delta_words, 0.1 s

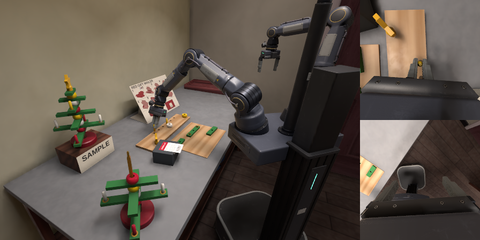R 571 280 1267, 0 100 0, 96 0 28, 110. L -171 588 1074, -25 91 -34, -81 0 59, 11. Base. Camera 656, -1 45 89, 100 1 0

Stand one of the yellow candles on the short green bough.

R right 0 tipaway 0 L right 25 up 12 near 2 tipaway 0 close 11 B500500500
